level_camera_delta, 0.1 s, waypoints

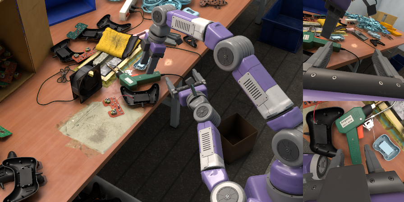R -12 963 1162, -27 96 -8, -36 -3 93, 50. L 113 946 1076, -31 8 95, 94 -10 32, 94. Camera 1043, 0 70 71, 100 0 0

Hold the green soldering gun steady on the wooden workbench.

R500502500500500500500 L500502500500500500500
